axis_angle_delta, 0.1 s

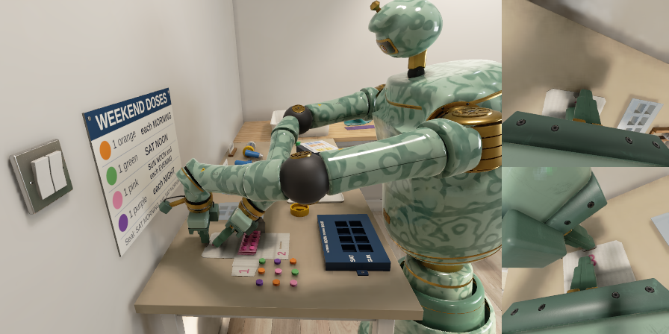R 629 120 817, 71 7 -70, -4 -99 -14, 0. L 667 108 821, 8 -26 -96, 4 -96 27, 0. Base. Camera 434 831 1283, 12 -93 -34, -99 -10 -8

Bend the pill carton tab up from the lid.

right position: 0.0 0.0 -0.3; rotation: -0.13 0.99 0.00 0.9
left position: -0.3 0.3 0.1; rotation: -0.99 0.15 0.00 2.1
base: 0.0 0.0 0.0
